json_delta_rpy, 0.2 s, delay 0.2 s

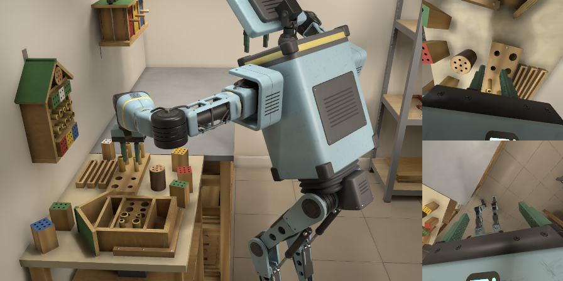R 399 -166 1175, 0 0 -100, 0 -100 0, 110. L 351 536 918, -1 1 -100, 73 68 0, 33. Base. Camera -837 1251 1665, 66 -61 -45, -68 -73 -1

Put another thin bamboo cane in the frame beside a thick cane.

{"left": {"position": {"x": 26.3, "y": -21.5, "z": -7.5}, "rotation": {"roll": 0.0, "pitch": -0.2, "yaw": 0.0}}}
